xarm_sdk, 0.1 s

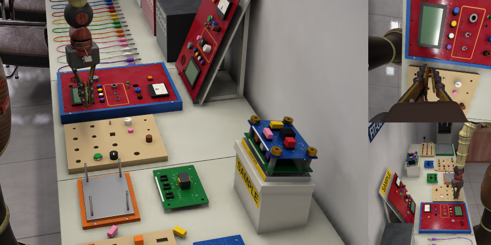R 405 143 916, 0 -1 -100, 91 42 0, 7. Base. Camera 736 -1279 1744, -2 84 -54, 100 3 1
arm.set_servo_cartesian([404.8, 142.6, 915.6, -179.7, 0.3, 115.0])
arm.set_gripper_position(44)
base.move(0.0, 0.0, 0.0)

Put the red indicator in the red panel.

arm.set_servo_cartesian([430.7, 187.8, 914.6, -180.0, 0.0, 115.0])
arm.set_gripper_position(0)
base.move(-0.1, 0.0, 0.0)
